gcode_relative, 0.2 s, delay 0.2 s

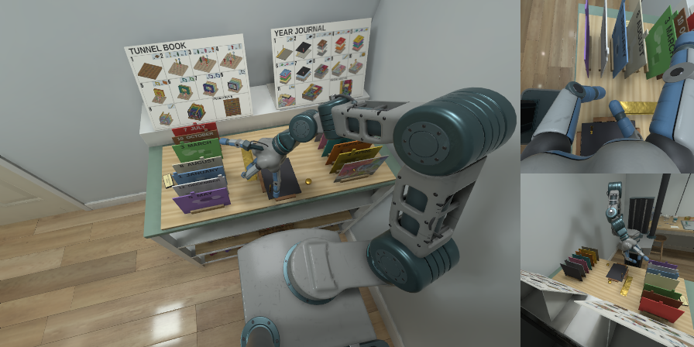R 385 126 156, 11 59 -80, 79 -55 -29, 16, tips 0 -17 157, 124 0 138, 0 18 157, -124 0 138. Base. Head -10 58. Camera 8 151 742, 52 -9 -85, -17 -99 0

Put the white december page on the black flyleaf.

G91 G1 X1.1 Y19.2 Z12.4 A-1.0 B-4.9 C10.5 S16.1
